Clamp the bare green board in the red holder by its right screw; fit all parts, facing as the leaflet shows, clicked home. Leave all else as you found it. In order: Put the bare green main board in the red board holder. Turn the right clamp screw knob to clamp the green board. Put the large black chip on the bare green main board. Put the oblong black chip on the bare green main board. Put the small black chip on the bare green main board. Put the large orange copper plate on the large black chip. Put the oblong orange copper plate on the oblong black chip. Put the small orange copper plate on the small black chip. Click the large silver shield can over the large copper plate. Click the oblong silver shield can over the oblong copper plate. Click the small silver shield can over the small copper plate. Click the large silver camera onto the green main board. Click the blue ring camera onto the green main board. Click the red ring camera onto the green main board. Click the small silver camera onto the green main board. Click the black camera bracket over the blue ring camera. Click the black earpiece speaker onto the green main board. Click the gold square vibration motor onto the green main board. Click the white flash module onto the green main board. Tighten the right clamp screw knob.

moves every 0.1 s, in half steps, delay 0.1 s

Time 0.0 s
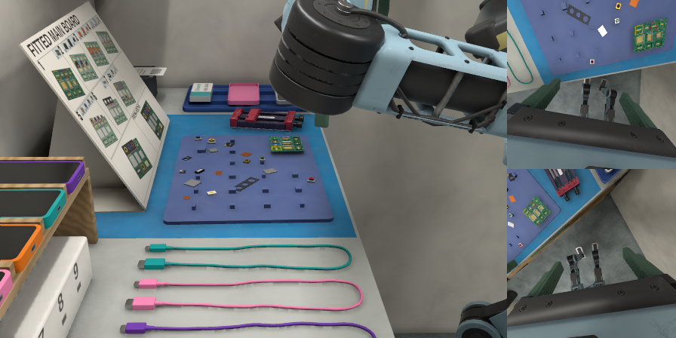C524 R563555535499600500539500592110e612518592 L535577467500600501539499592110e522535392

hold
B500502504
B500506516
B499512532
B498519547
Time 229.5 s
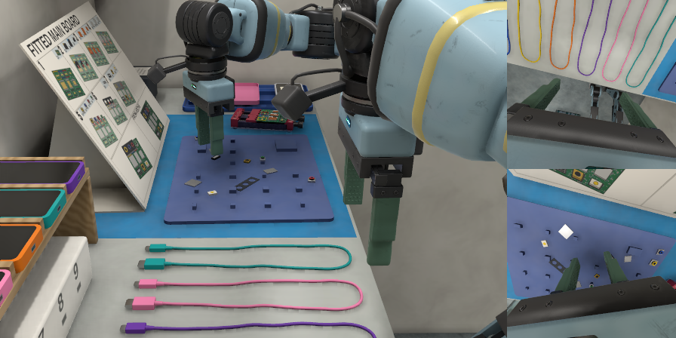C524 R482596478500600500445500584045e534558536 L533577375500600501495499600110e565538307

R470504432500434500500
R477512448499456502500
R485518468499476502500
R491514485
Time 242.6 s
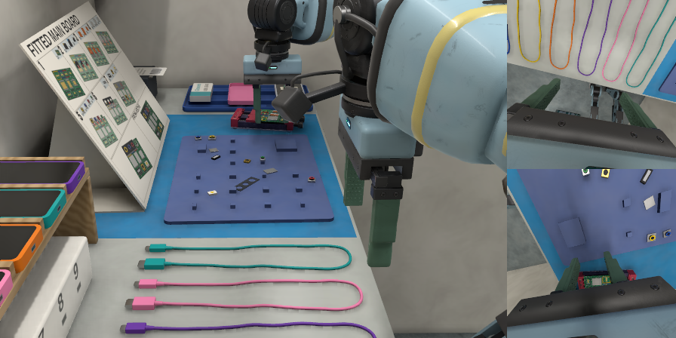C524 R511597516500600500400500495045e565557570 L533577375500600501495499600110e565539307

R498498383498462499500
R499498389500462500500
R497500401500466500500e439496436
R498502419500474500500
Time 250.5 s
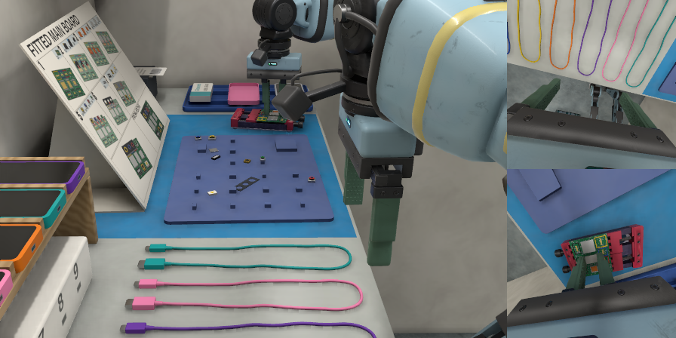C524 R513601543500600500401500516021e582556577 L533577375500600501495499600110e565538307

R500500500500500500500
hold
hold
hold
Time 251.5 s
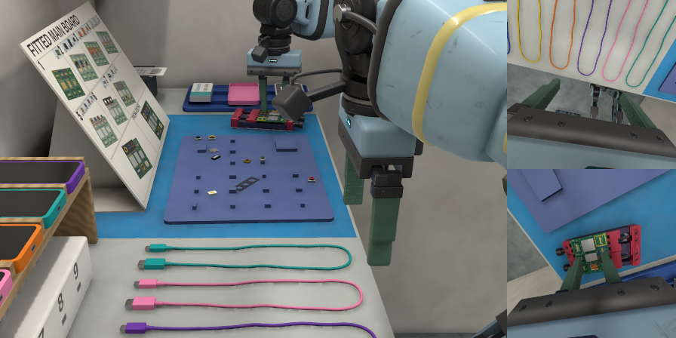C524 R513599543500600500401500516034e581556577 L533577375500600501495499600110e565538307

R500500500
hold
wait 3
R500500500500500500474
hold
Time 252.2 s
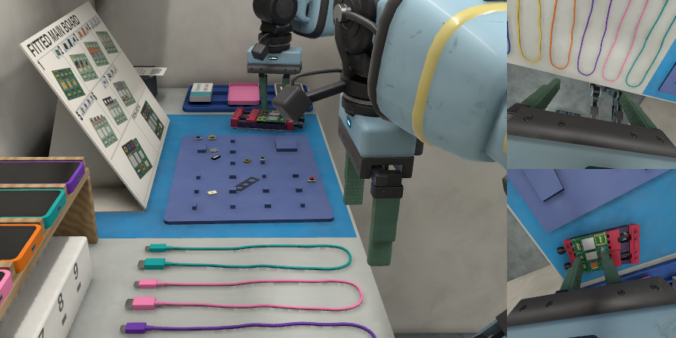C524 R513598543500600500401500516034e581556577 L533577375500600501495499600110e565538307

hold
hold
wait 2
R500504500
R498510499
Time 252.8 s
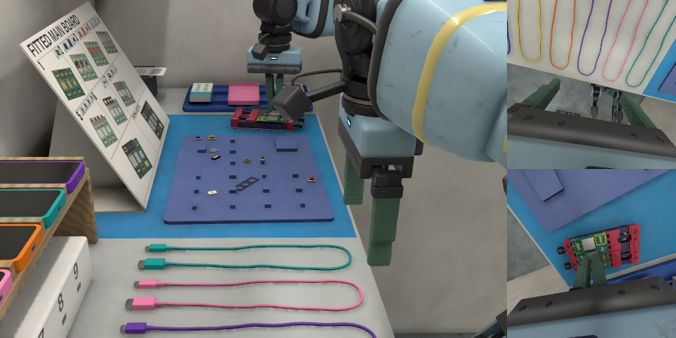C524 R513598543500600500401500516006e581556577 L533577375500600501495499600110e565538307

R500512497
R500512497
R500508500
hold
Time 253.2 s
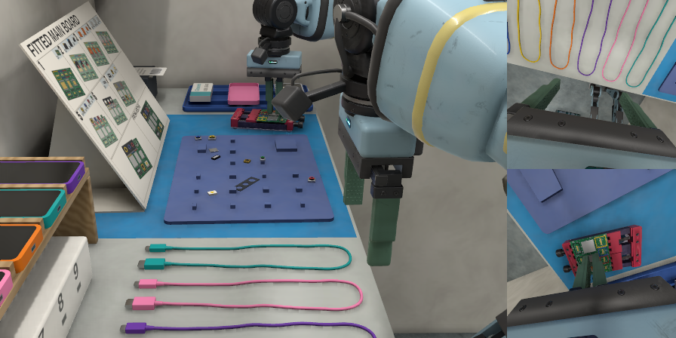C524 R513600543500600500401500516006e581556577 L533577375500600501495499600110e565538307

hold
hold
R497500500
hold
hold
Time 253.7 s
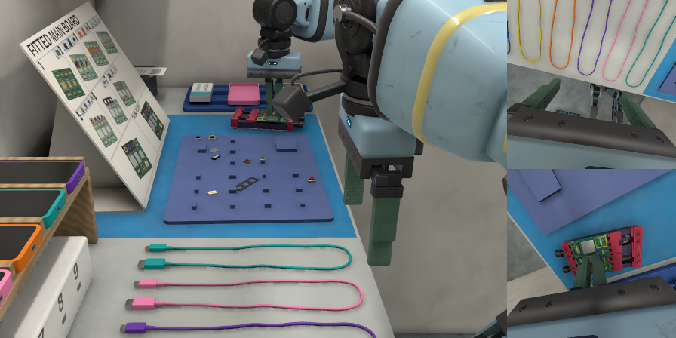C524 R513601543500600500401500516006e581557577 L533577375500600501495499600110e565538307

hold
hold
hold
R500504500
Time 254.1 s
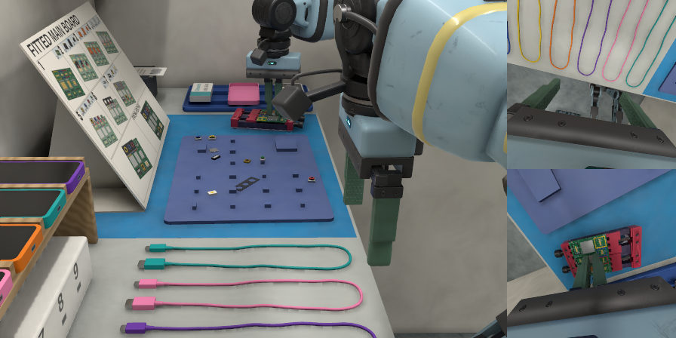C524 R513601543500600500401500516006e581557577 L533577375500600501495499600110e565538307

R502508501
R502512501
R503520500
R503522500
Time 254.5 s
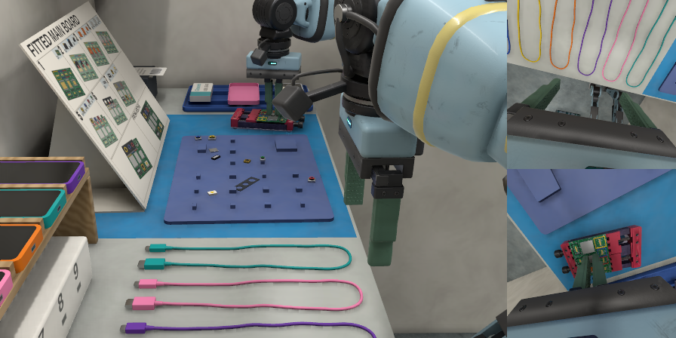C524 R513601543499600500401499516006e581557577 L533577375500600501495499600110e565538307

hold
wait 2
R501506498
R501490498500500497521
R501480493
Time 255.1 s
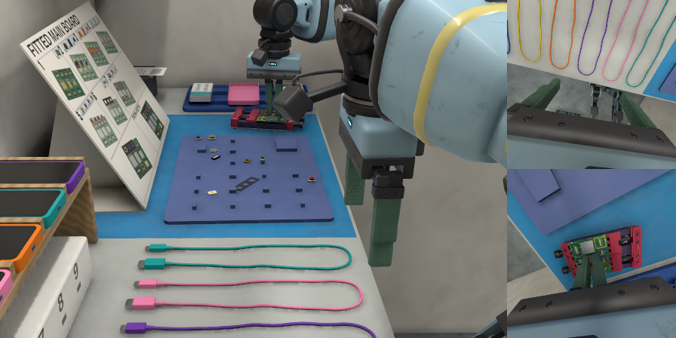C524 R513601543499600500401499516006e581557577 L533577375500600501495499600110e565538307

R499476489
R497486490
hold
R500500500
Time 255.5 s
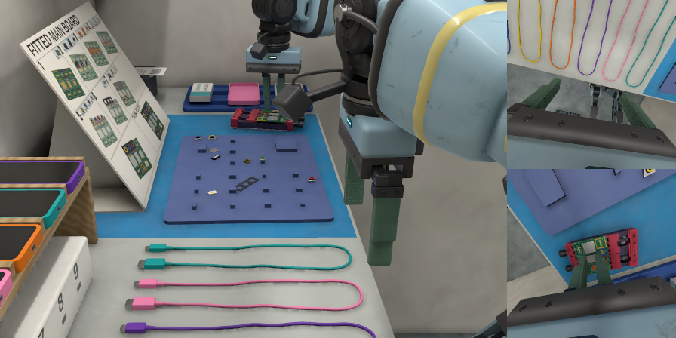C524 R513597541500600500401500516023e580556577 L533577375500600501495499600110e565538307

hold
hold
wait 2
R477498471500524500512e469496488
R452498441500550500500
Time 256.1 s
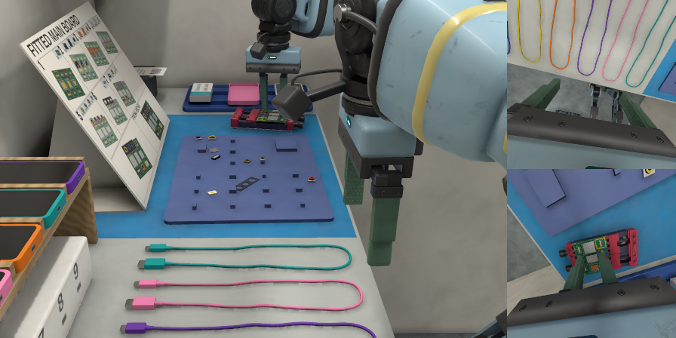C524 R513597541500600500401500516027e580556577 L533577375500600501495499600110e565538307

R432498418502566501500
R426498407502576501500
R422496402502580501500
R424498406502578501500e408498426
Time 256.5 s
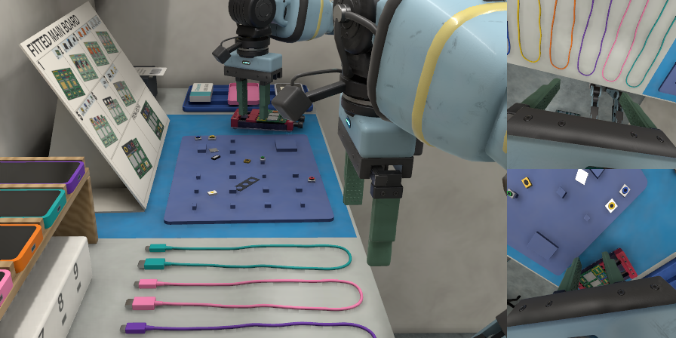C524 R500597525500600500419500558039e562557568 L533577375500600501495499600110e565538307

R431500414502570501500
R442500428500560503500
R460510450499540502500
R475518470499522502500
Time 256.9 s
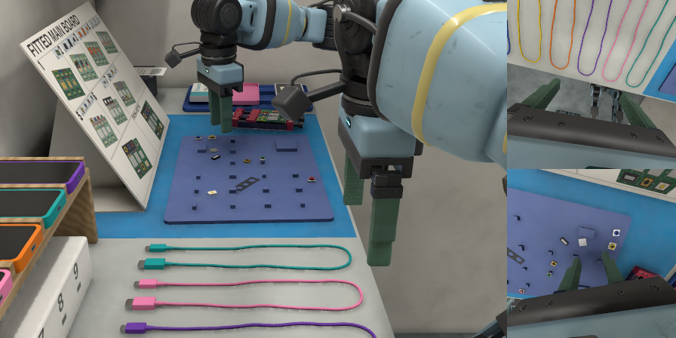C524 R485596507500600500459500591039e545557552 L533577375500600501495499600110e565538307

R488516486500510500500
hold
hold
hold
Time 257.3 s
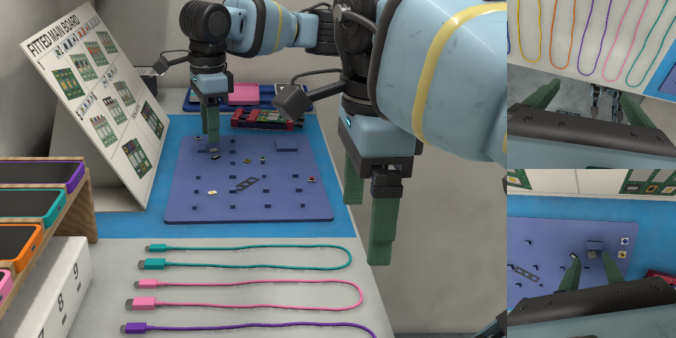C524 R482599502500600500469500595039e542559548 L533577375500600501495499600110e565538307

hold
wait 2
R508518503500498500482
R512536504500494500500
R510536503
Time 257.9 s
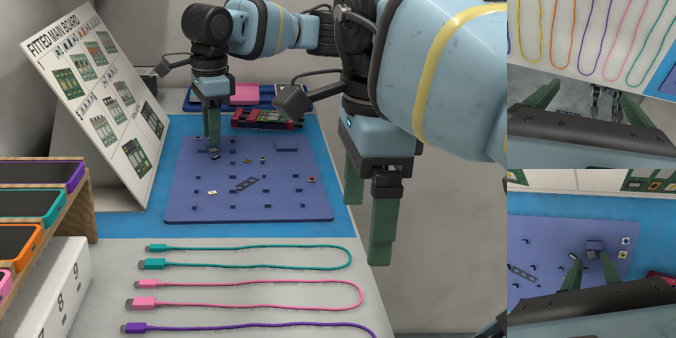C524 R483602503500600500467500595026e543559549 L533577375500600501495499600110e565538307

R504526501
R500514500
hold
hold
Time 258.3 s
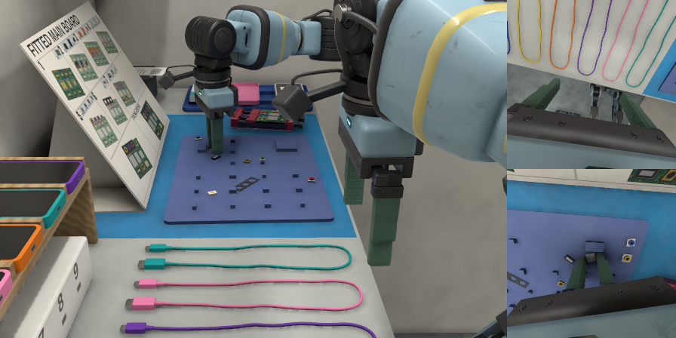C524 R484606503500600500466500594021e544562550 L533577375500600501495499600110e565538307

R500502500500500500497
hold
hold
R500502500500500500497
hold
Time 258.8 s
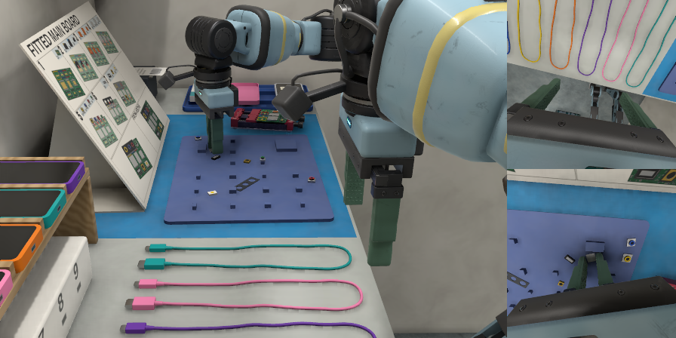C524 R484606503500600500466500594018e544562550 L533577375500600501495499600110e565538307

R500502500500500500497
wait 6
R499500502
R499496502
R500490500
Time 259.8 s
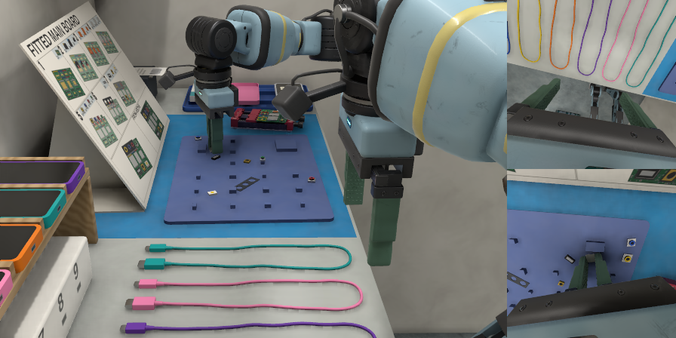C524 R484606503500600500466500594015e544562550 L533577375500600501495499600110e565538307

R500484500
R500488500
hold
hold
